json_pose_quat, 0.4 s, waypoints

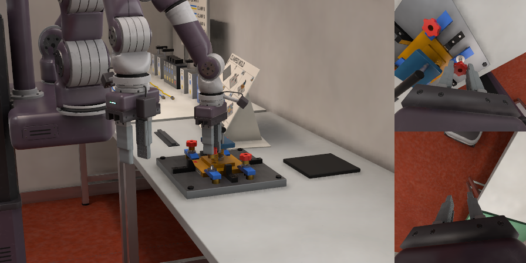R 108 -475 251, 0 -1 -100, 87 49 0, 34. L 418 -42 113, 0 -1 -100, -74 -67 0, 31. Base. Camera -137 -1584 592, 31 92 -26, 95 -32 -1
{"right": {"position": [0.108, -0.475, 0.251], "rotation": [0.002, 0.503, 0.864, -0.002], "gripper": 0.034}, "left": {"position": [0.418, -0.042, 0.113], "rotation": [0.002, 0.915, -0.404, 0.003], "gripper": 0.031}, "base": [0.000, 0.000, 0.000]}

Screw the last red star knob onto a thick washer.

{"left": {"position": [0.419, -0.042, 0.110], "rotation": [0.002, 0.916, -0.400, 0.001], "gripper": 0.000}}
